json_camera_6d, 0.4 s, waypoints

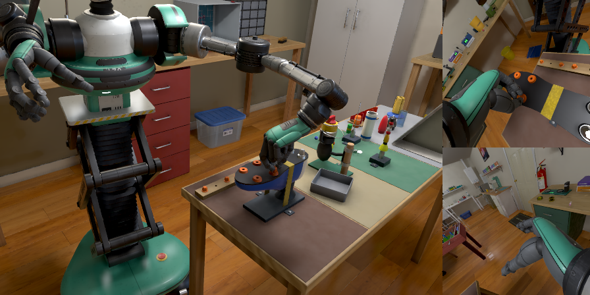R -264 -90 583, 78 63 4, -26 38 -89, 96, tips 15 -12 123, 21 106 124, 4 106 125, -13 107 122, -28 104 102. L 139 43 884, -6 88 46, 99 0 13, 3, tips 16 -37 124, 23 -54 125, 6 -56 125, -10 -43 58, -21 -41 52. Base. Camera 614, 5 -88 -46
{"right": {"position": [-0.264, -0.090, 0.583], "rotation": [0.575, -0.679, -0.456, -0.256, 0.380, -0.889], "gripper": 0.096, "thumb": [0.015, -0.012, 0.123], "index": [0.021, 0.106, 0.124], "middle": [0.004, 0.106, 0.125], "ring": [-0.013, 0.107, 0.122], "little": [-0.028, 0.104, 0.102]}, "left": {"position": [0.139, 0.043, 0.884], "rotation": [-0.112, -0.466, 0.877, 0.992, 0.004, 0.129], "gripper": 0.003, "thumb": [0.016, -0.037, 0.124], "index": [0.023, -0.054, 0.125], "middle": [0.006, -0.056, 0.125], "ring": [-0.010, -0.043, 0.058], "little": [-0.021, -0.041, 0.052]}, "base": [0.000, 0.000, 0.000]}

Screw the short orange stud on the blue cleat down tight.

{"right": {"position": [-0.264, -0.089, 0.583], "rotation": [0.574, -0.679, -0.457, -0.256, 0.381, -0.888], "gripper": 0.096, "thumb": [0.015, -0.012, 0.123], "index": [0.021, 0.106, 0.124], "middle": [0.004, 0.106, 0.125], "ring": [-0.013, 0.107, 0.122], "little": [-0.028, 0.104, 0.102]}, "left": {"position": [0.139, 0.044, 0.884], "rotation": [-0.160, -0.469, 0.868, 0.985, -0.021, 0.170], "gripper": 0.007, "thumb": [0.015, -0.035, 0.124], "index": [0.023, -0.061, 0.126], "middle": [0.007, -0.061, 0.125], "ring": [-0.010, -0.041, 0.062], "little": [-0.020, -0.040, 0.056]}, "base": [0.000, 0.000, 0.000]}
